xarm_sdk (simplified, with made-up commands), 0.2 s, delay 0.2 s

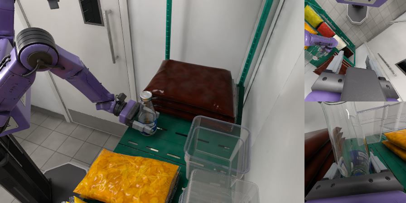R 576 -351 1056, 69 -69 -21, -71 -71 0, 75. L 360 -1 1436, 0 0 -100, 9 100 0, 70. Camera 378 -842 1649, 28 68 -68, 92 -40 -2
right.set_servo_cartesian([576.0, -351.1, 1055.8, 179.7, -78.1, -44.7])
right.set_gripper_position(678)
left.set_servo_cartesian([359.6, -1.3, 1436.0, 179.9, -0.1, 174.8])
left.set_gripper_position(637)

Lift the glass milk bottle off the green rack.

right.set_servo_cartesian([558.0, -333.5, 1082.2, 179.4, -77.9, -41.8])
right.set_gripper_position(587)
left.set_servo_cartesian([383.6, -6.6, 1412.1, 180.3, -0.2, 161.5])
left.set_gripper_position(615)
